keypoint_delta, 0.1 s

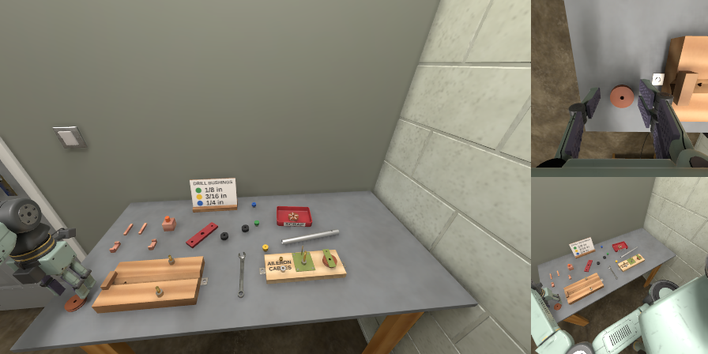R -506 505 281, 0 100 1, 100 0 9, 57. Base. Camera 549, 0 51 86, 100 0 0

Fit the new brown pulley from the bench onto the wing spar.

R502499496500500500500500500
